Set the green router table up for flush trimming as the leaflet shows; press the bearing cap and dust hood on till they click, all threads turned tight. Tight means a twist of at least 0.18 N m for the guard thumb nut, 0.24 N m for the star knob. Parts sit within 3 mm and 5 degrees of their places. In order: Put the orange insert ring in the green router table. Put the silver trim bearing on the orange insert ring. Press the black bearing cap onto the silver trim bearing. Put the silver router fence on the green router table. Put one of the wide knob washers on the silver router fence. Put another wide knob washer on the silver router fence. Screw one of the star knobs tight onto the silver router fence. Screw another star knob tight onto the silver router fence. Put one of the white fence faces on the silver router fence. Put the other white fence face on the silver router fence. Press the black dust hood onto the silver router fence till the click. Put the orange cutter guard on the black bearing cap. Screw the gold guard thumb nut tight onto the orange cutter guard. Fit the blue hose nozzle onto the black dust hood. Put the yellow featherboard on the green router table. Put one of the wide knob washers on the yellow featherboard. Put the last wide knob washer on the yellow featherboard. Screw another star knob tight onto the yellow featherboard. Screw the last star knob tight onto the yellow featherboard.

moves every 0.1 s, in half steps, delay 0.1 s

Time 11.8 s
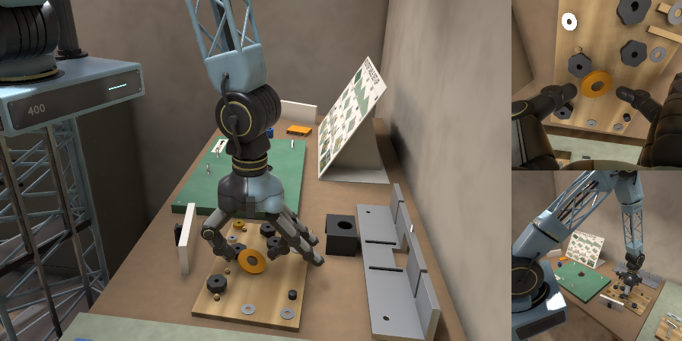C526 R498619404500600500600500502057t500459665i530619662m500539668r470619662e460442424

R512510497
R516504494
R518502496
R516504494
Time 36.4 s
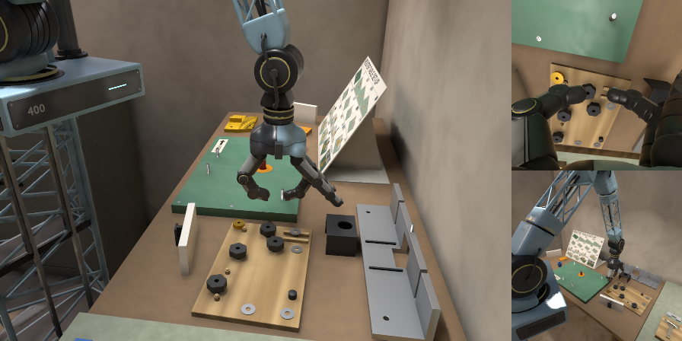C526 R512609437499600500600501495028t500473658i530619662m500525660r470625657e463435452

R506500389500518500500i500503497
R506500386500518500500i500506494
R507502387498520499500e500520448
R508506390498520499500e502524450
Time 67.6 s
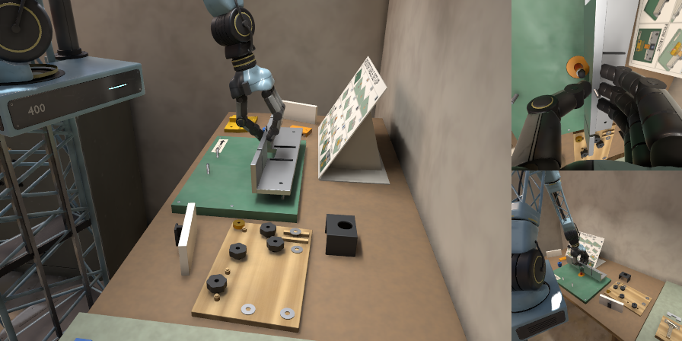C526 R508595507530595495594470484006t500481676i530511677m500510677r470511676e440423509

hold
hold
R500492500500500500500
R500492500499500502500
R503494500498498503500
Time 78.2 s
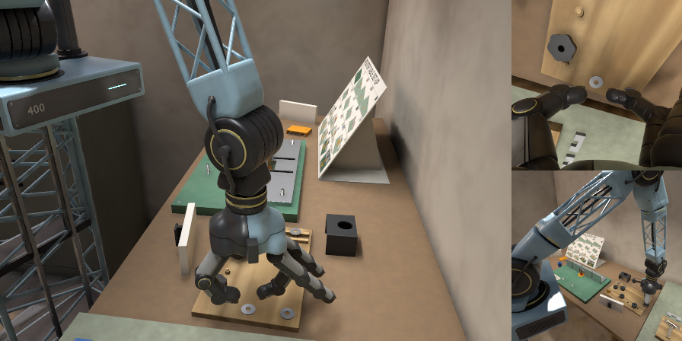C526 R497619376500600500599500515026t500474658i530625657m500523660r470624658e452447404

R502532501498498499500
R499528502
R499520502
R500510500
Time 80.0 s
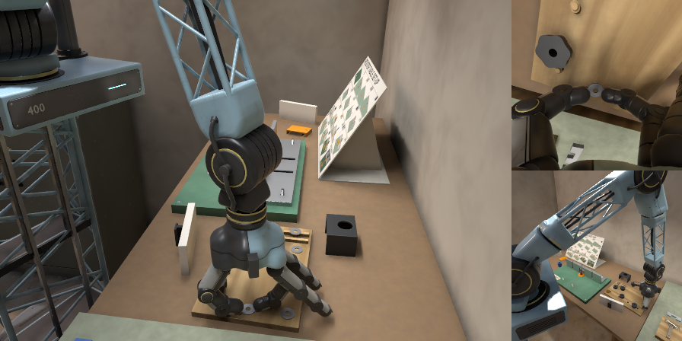C526 R498626377500600500599500516015t500478657i530620661m500516660r470619662e455451403

Ri500492506r500494504
Ri500492505r500492505
Ri500492505r500492505
R500498500i500492505r500492505
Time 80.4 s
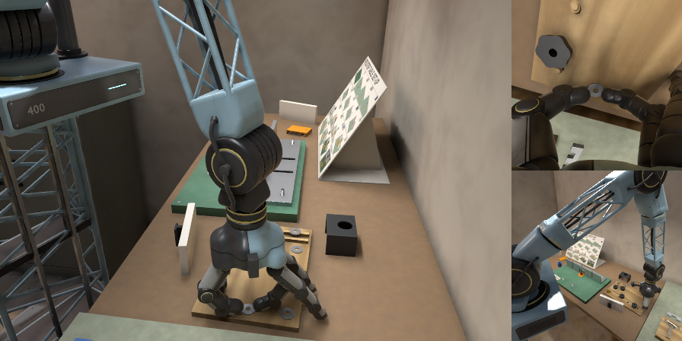C526 R498626377500600500599500516015t500478657i530612667m500517660r470611668e455451403

R500494500i500492505r500494503
R499488502
R497484500i500493504r500496502
R499476502
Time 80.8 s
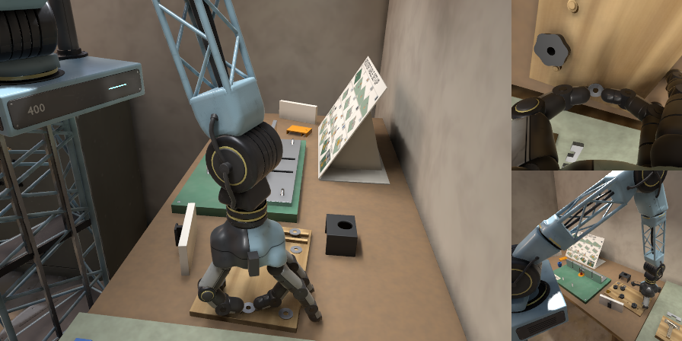C526 R498625377501600500599500516015t500478657i530607670m500516660r470602673e454451403

R502462504499502502500i500495503
R511446515499508502500
R524432535502520501500
R536432556502532501500
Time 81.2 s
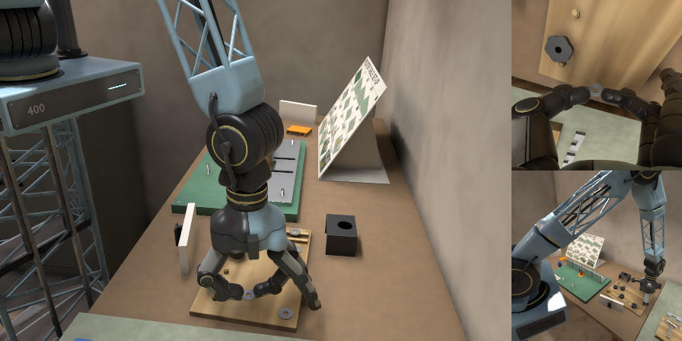C526 R498617378500600499599500513015t500478657i530601674m500516660r470600674e452445407

R547446575502542501500
R551464591500548500500
R548476598500552500500
R541486601500554500500
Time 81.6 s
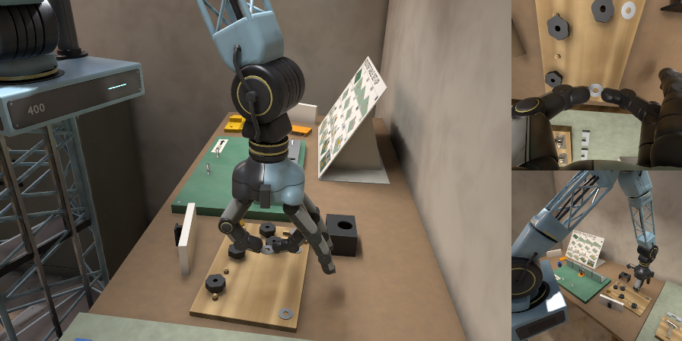C526 R507605393500600500599500485015t500478657i530600674m500516660r470600674e454437423

R537492603502554501500
R532498607502554501500
R525500609502554501500
R517500610500554500500
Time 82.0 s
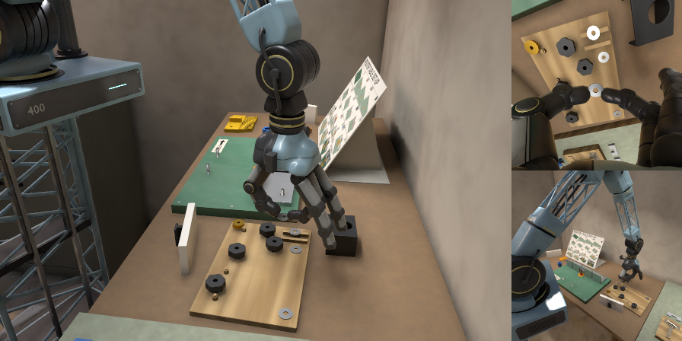C526 R515603415500600500585500447015t500478657i530600674m500516660r470600674e461434442

R511502609500554500500
R505504610500554500500
R499508610500552500500
R493516609500550500500
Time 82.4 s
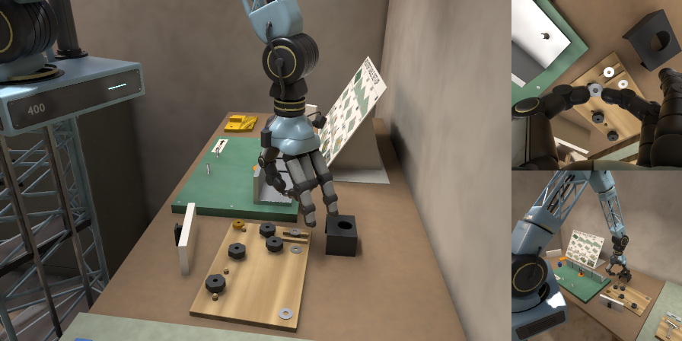C526 R517604439500600500557500418015t500478657i530600674m500516660r470600674e464434462

R487528604500548500500
R486536584500540500500
R489544553502526501500
R494538525501512498500
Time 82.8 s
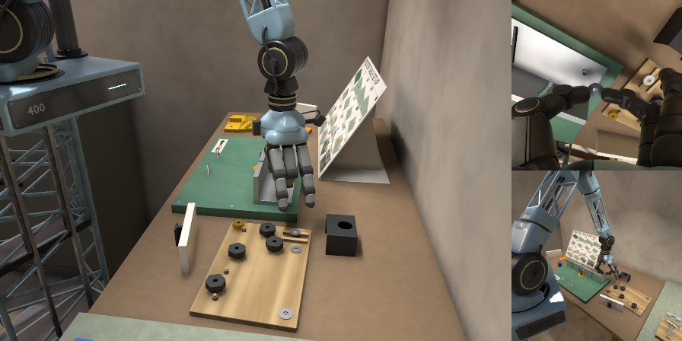C526 R514609460500600500525500403015t500478657i530600674m500516660r470600674e466436480

R498522506
hold
R500498500
hold
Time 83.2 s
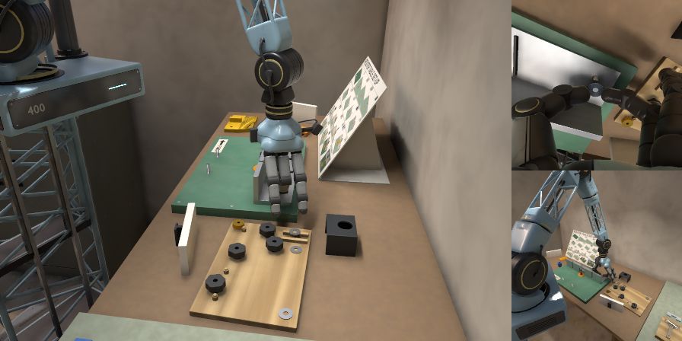C526 R514614463500600500520500402015t500478657i530600674m500516660r470600674e468439481

hold
hold
R500500500500502500500
hold
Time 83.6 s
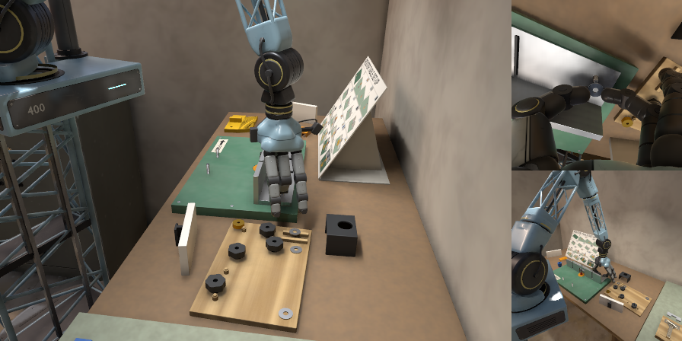C526 R514614463500600500520500402015t500478657i530600674m500516660r470600674e468439481

hold
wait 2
R503500500
R507500500
R509502501
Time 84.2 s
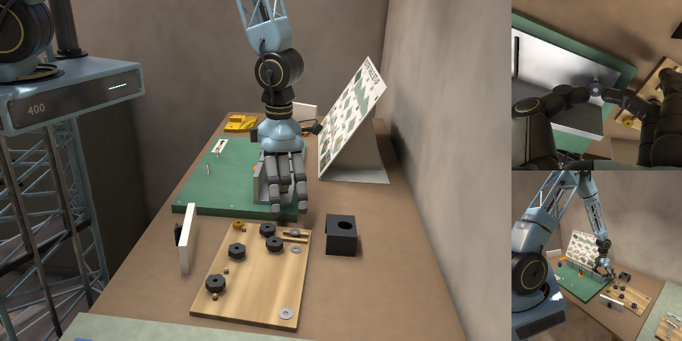C526 R514614463500600500519500402015t500478657i530600674m500516660r470600674e468439481

R508504503
R506504502
R504506501
R503508500
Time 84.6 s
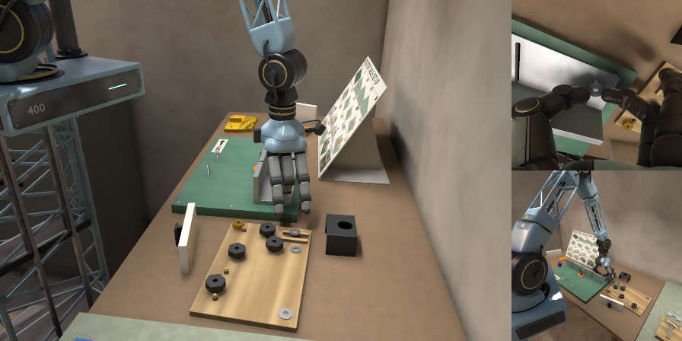C526 R516615464500600500519500402015t500478657i530600674m500516660r470600674e469440482

R500510500
R500510500
R500510500
R500510500
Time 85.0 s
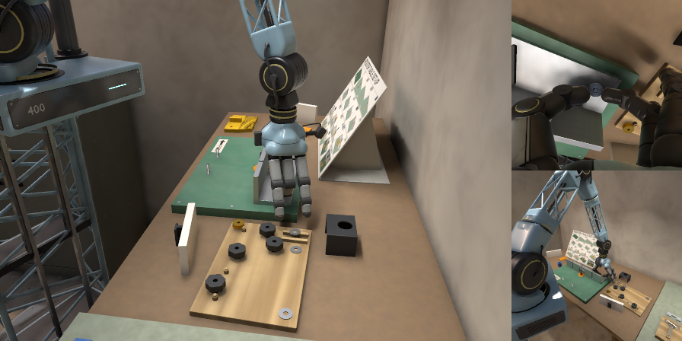C526 R516617464500600500519500402015t500478657i530600674m500516660r470600674e471442481

R500510500
R500510500
R500510500
hold
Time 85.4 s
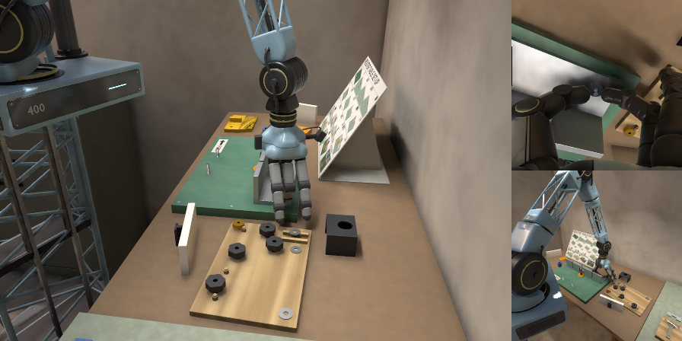C526 R516619464500600500519500402015t500478657i530600674m500516660r470600674e472443481

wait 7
Rt500502499m500497499
Rt500501500m500499500
Rt500499500m500501500
hold
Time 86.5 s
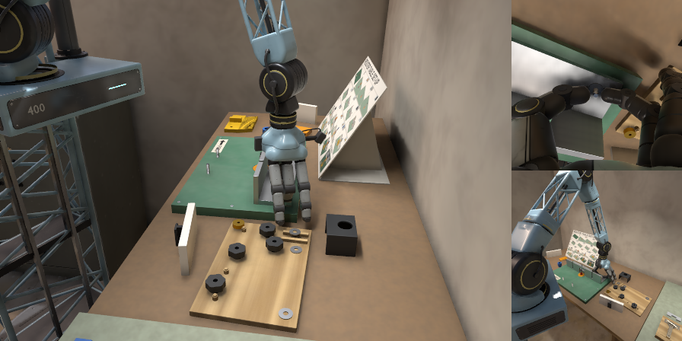C526 R516620464500600500519500402015t500478658i530600674m500516660r470600674e472444481

Rt500498500m500502500
Rt500498500m500502500
Rt500495500m500505500
Rt500494500m500506500
Rt500494500m500504500
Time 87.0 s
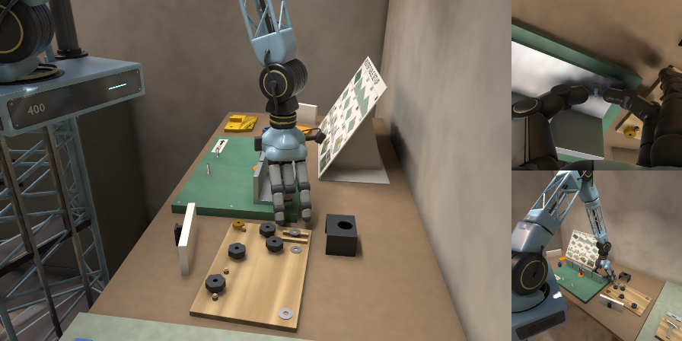C526 R516620464500600500519500402021t500475657i530600674m500519659r470600674e473444481

hold
Rt500498500
R500496500t500501500
R500486497t500503500
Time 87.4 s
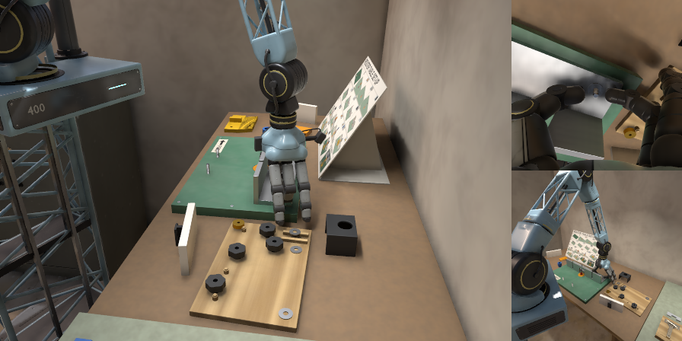C526 R516620464500600500519500402028t500471657i530600674m500522659r470600674e473444481

R499468492500496500500i500508495m500501500r500508495
R498454479500490500500t500502501i500516490m500501501r500516490
R498452452500478500500i500516490r500516490
R496460423500468503500i500515489r500514490
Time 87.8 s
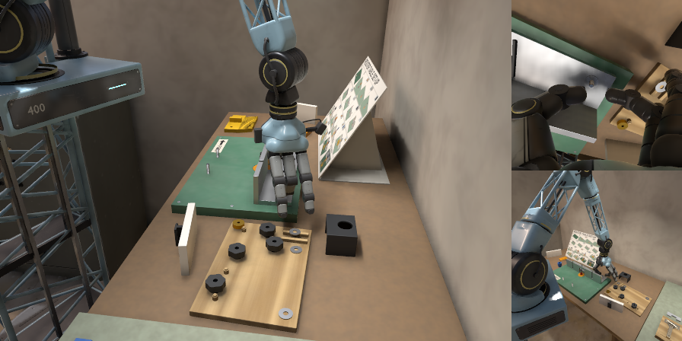C526 R516612461501600500524500403026t500474657i530610668m500523660r470610668e469440480

R495474408500464503500i500510492r500510492
R495484408500462500500i500507494r500508494
R495490410500460500500i500504496r500505496
R495494408500460500500i500503498
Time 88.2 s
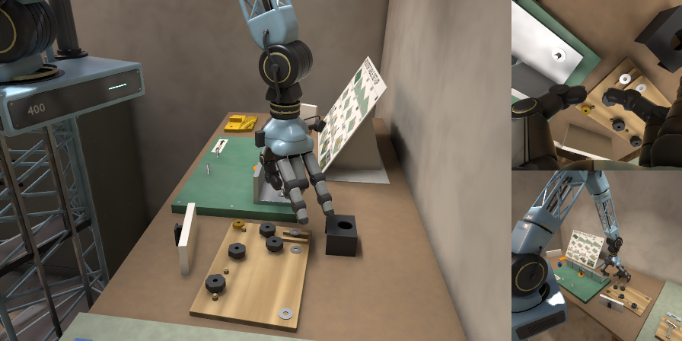C526 R515607442500600500550500413026t500474658i530623659m500523660r470623658e466435466

R494498409500460500500
R494500409500462500500
R495498410500462500500
R497500409500462500500
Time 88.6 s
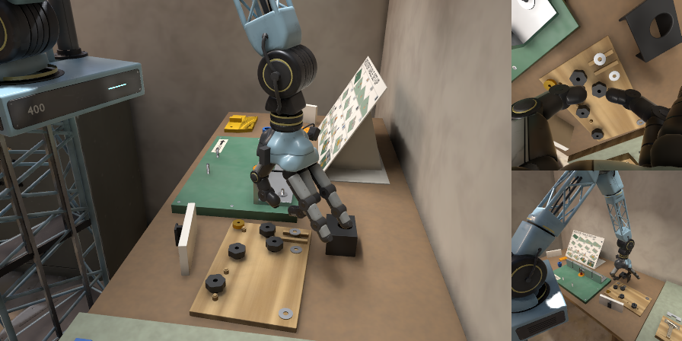C526 R515607423500600500573501431026t500474658i530625657m500523660r470624657e464436449

R497500409500462500500
R494502409500462500500
R494504409498462499500
R494506409498462499500
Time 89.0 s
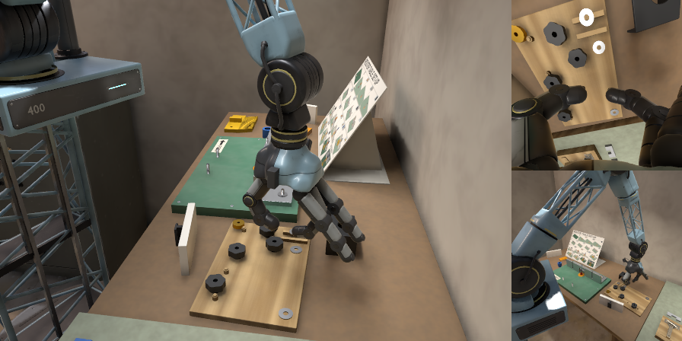C526 R514607404499600500589501455026t500474658i530625657m500523660r470624657e461438434

R497508409498462499500
R495518410500460500500
R495530410500462500500
R496540420500466500500
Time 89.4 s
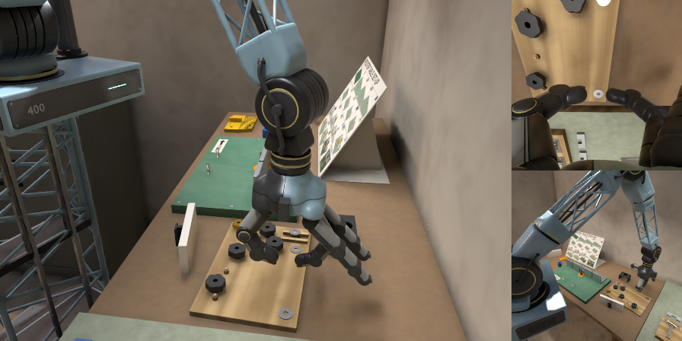C526 R513610384499600500599501484026t500474658i530625657m500523660r470624657e458443418

R497546446498478499500
R498544472498488499500
R500528490
R501510496
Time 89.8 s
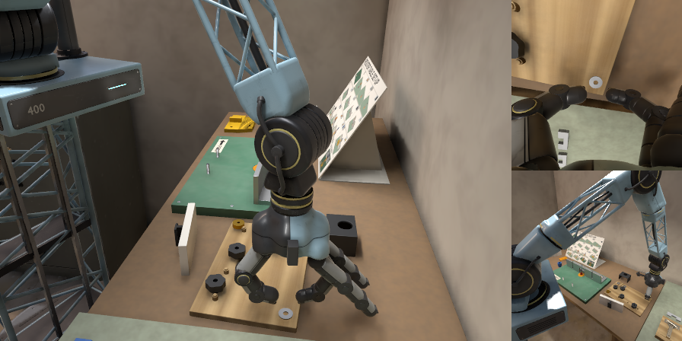C526 R513619374499600500600501499026t500474658i530625657m500523660r470624657e459452407

R498502499
hold
hold
hold
R499510502
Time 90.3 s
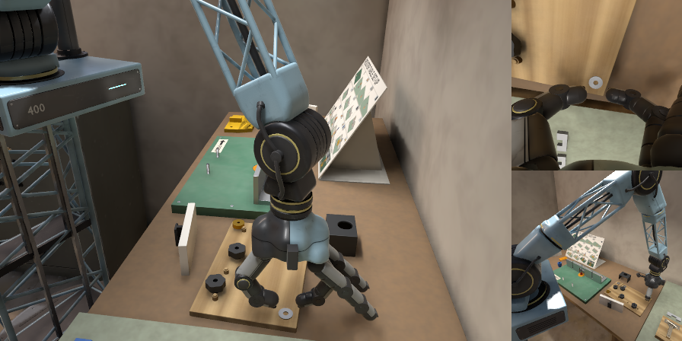C526 R513620374499600500600501498026t500474658i530625657m500523660r470624657e459453406

R500520503501498498500
R500528503
R500526500
R499520502
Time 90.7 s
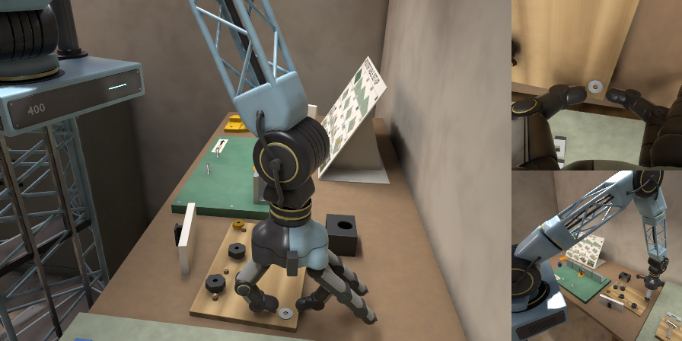C526 R513623374500600500600500499026t500474658i530625657m500523660r470624657e460455405

R500512500
R500506500
Rm500501500
hold
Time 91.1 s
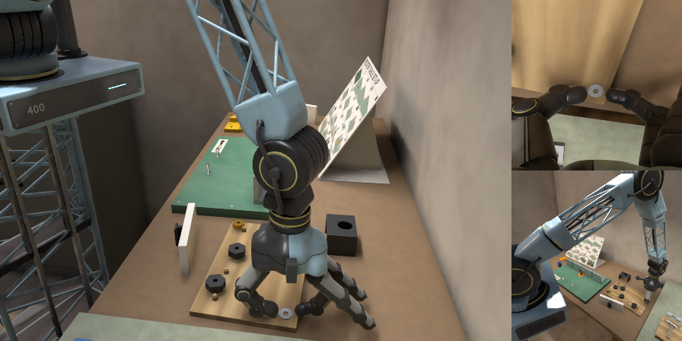C526 R513626374500600500600500499026t500474657i530625657m500523660r470624657e461457404

Rt500501501
Rm500499501
R500504500t500505501m500496501
R500502500
Rm500495500
R500502500t500503500m500495500
Rt500503500m500495500
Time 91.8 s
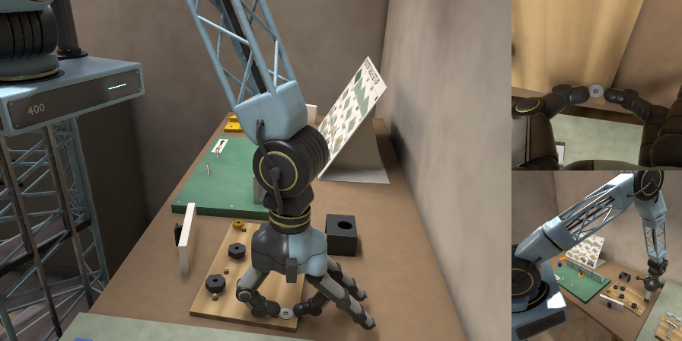C526 R513626374500600500600500499018t500478658i530625657m500520660r470624657e461457405

Rm500495500
R502500501t500500499i500499501m500498499
Rt500501498i500495504m500496497r500495505
Ri500493506r500493506
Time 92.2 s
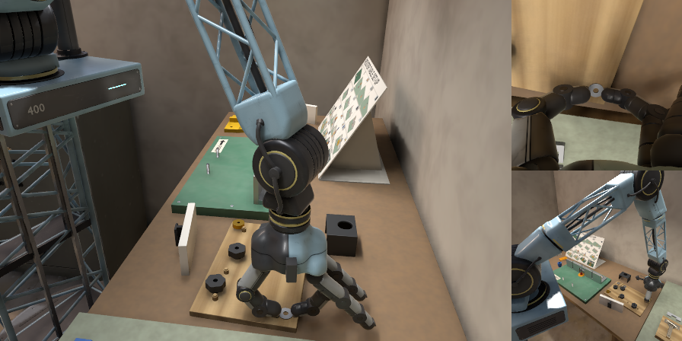C526 R513626374500600500600500499015t500479658i530624657m500517660r470624657e461457405

R500502500t500503499i500493506m500495498r500493506
Ri500492506r500492506
Ri500492506r500492506
Ri500492506r500492506
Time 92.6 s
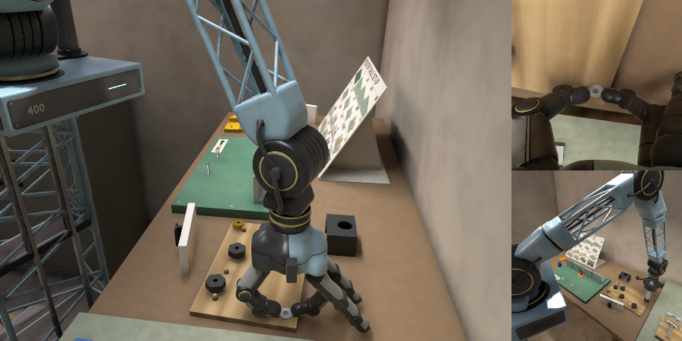C526 R513626374500600500600500499015t500478657i530615665m500516660r470615665e461457405

Ri500492505r500492505
hold
hold
R500498500i500496502r500496502
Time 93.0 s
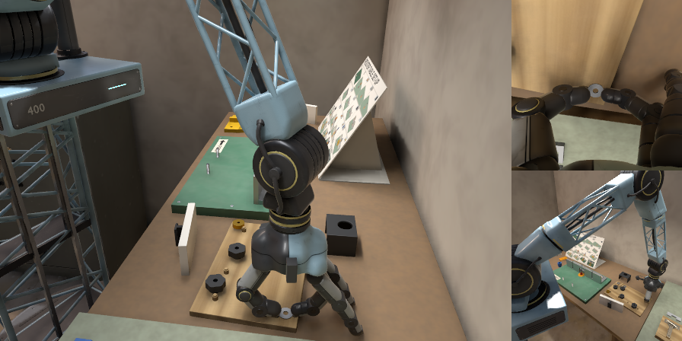C526 R513626374500600500600500499015t500478658i530606671m500516660r470606671e461457405

R500492500i500495503r500496502
R500486500
R500478500i500496502r500496502
R499466504
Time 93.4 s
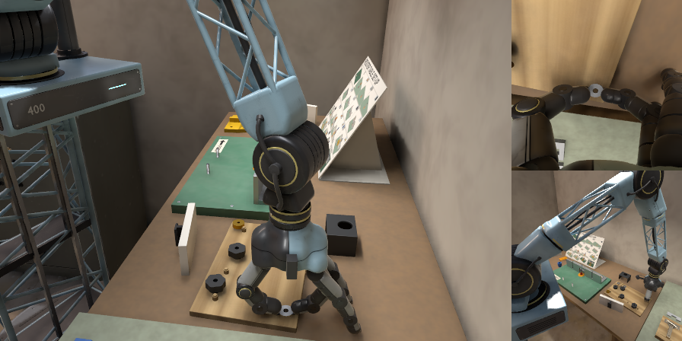C526 R513624374500600500600500499015t500478658i530602673m500516660r470602673e460456405

R502452514500496500500
R505440541500488500500
R509440570500478500500
R513454595500472500500
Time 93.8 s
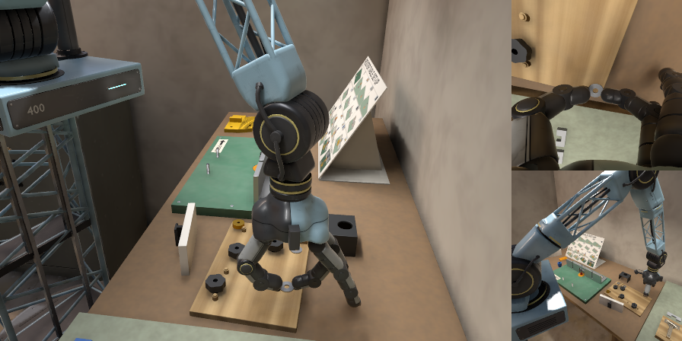C526 R514613380501600500600499505015t500478658i530600674m500516660r470600674e457448409

R515470607499468502500
R515484612500466503500
R514490614502466501500
R514496614502466501500
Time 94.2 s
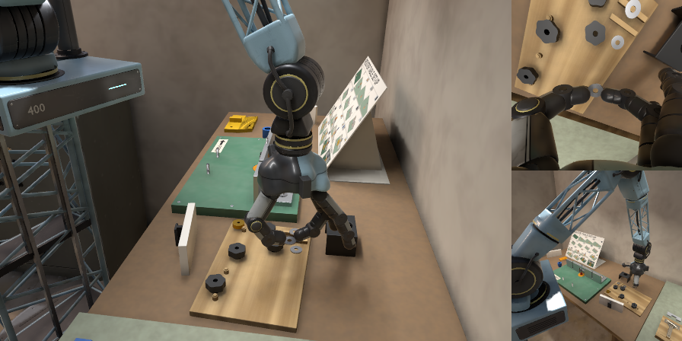C526 R516607403500600500596500528015t500478658i530600674m500516660r470600674e457440421

R514498614500466500500
R516500615500466500500
R514500614502466501500
R514500614502466501500
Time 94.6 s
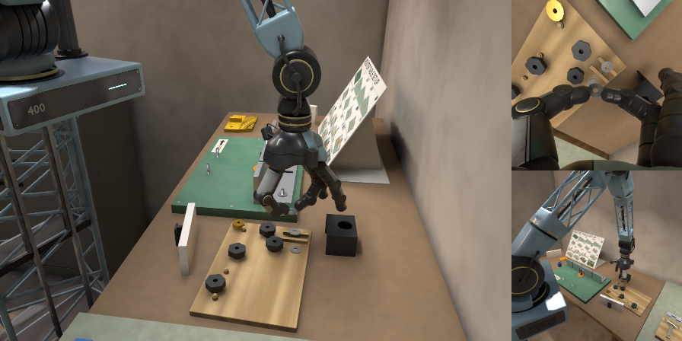C526 R519607427500600500586500552015t500478658i530600674m500516660r470600674e460437432

R514500614500466500500
R516498615500466500500
R516498615503466500500
R515500612503466500500
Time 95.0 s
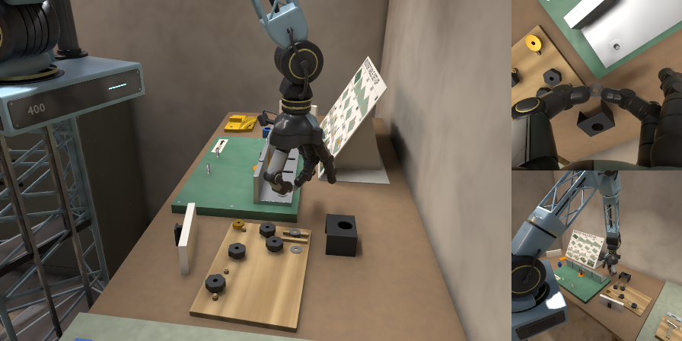C526 R522607452500600500570500571015t500478658i530600674m500516660r470600674e464437444

R514500611500466500500
R514500614500470500500
R516500615500478500500
R515500612501488498500
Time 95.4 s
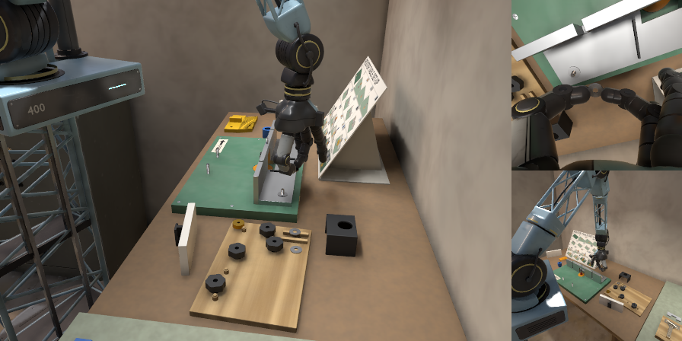C526 R524607476500600500552500586015t500478658i530600674m500516660r470600674e467438455

R514498614
R514498614
R514500614
R514500614
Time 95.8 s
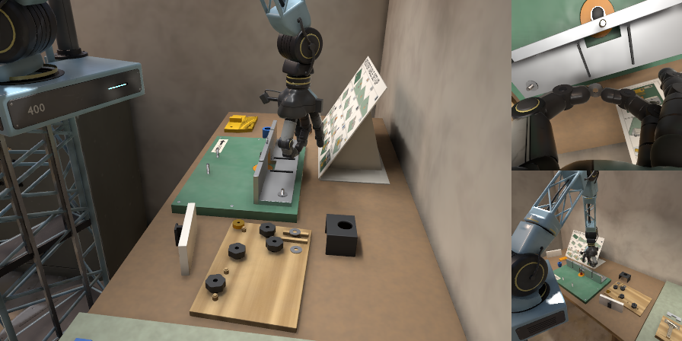C526 R527607500500600500549500587015t500478658i530600674m500516660r470600674e470440469

R514500614
R515502612
R515506612
R514512611
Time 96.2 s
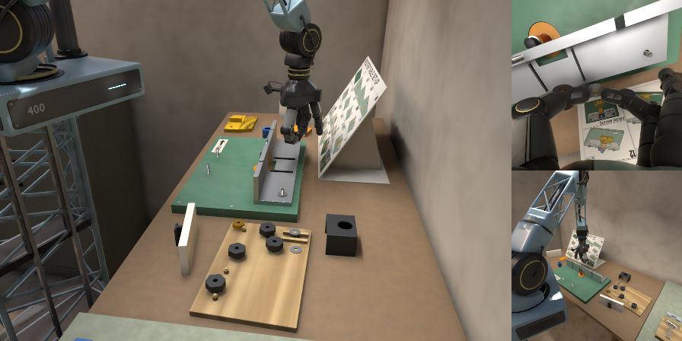C526 R530607524500600500549500587015t500478658i530600674m500516660r470600674e472444484

R514516604
R510528579
R508534547
R503524520
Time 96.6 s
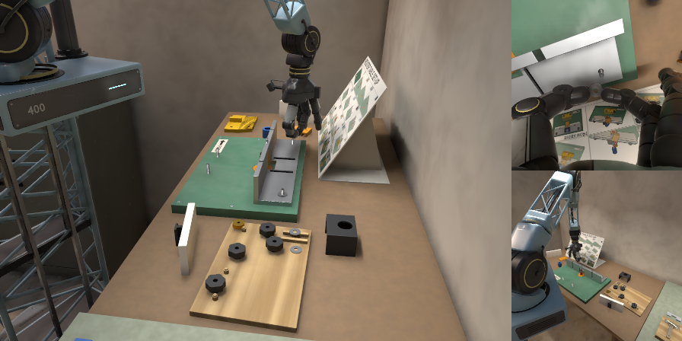C526 R532612543500600500549500587015t500478658i530600674m500516660r470600674e475451497

hold
hold
hold
R500500500
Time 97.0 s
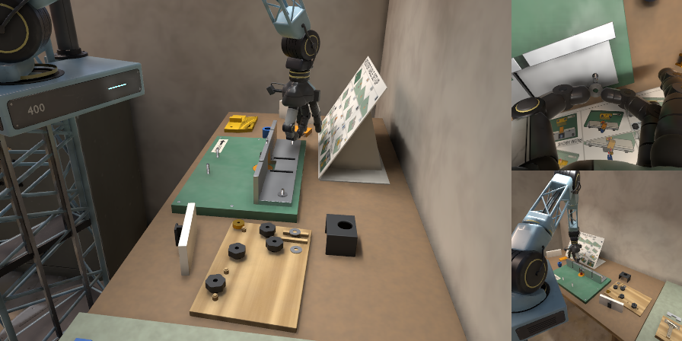C526 R533614545501600500549499587015t500478658i530600674m500516660r470600674e476454500

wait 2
R498500499
R494500501499500502500
R493500503
R492502504
R492504504498500499500
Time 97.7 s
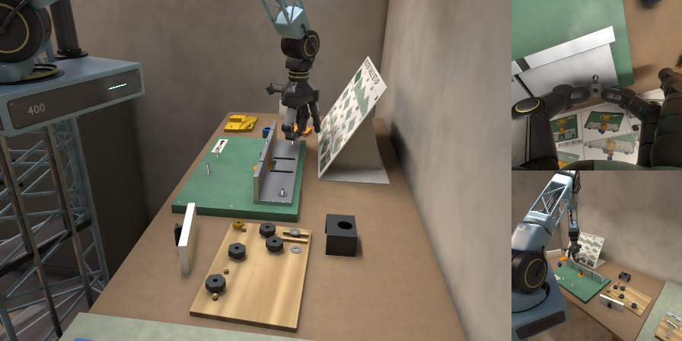C526 R532614545500600500549500587015t500478658i530600674m500516660r470600674e476454500

R490504503497500500500
R492506504497500500500
R496508502
R497510500
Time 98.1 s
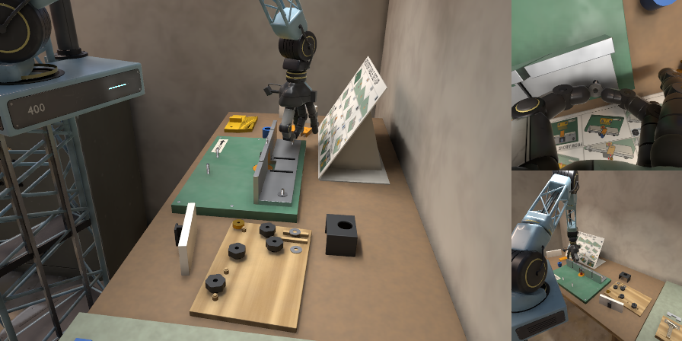C526 R530615546500600498549501587015t500478658i530600674m500516660r470600674e475454502

R499510502
R500512500
R500512500
R498510499
